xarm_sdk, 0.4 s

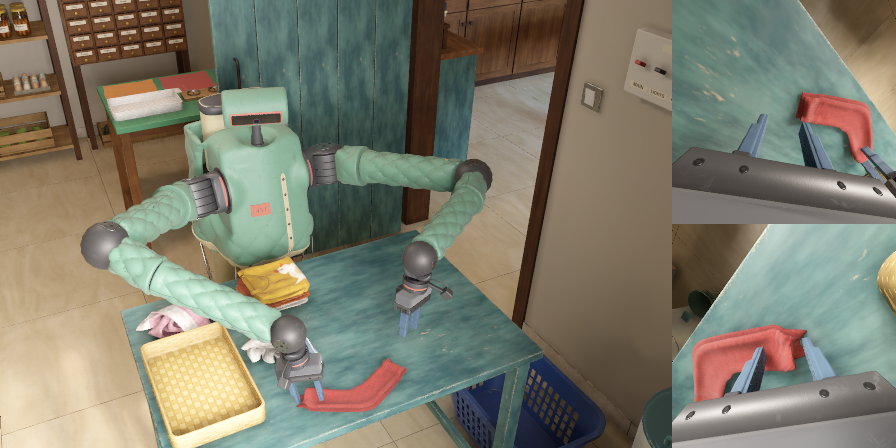R 866 -231 20, 11 17 -98, -52 -83 -21, 51. L 849 74 99, 7 -16 -99, 41 -90 17, 44. Base. Camera 1937 -736 1282, -74 40 -54, 48 87 -1
right.set_servo_cartesian([865.5, -231.1, 19.6, -168.1, 0.1, -32.3])
right.set_gripper_position(394)
left.set_servo_cartesian([849.0, 73.9, 98.5, 170.1, -0.1, 24.6])
left.set_gripper_position(343)
base.move(0.0, 0.0, 0.0)

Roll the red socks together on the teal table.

right.set_servo_cartesian([865.1, -229.9, 15.5, -168.1, 0.1, -32.3])
left.set_servo_cartesian([848.9, 74.0, 98.7, 170.1, -0.1, 24.6])
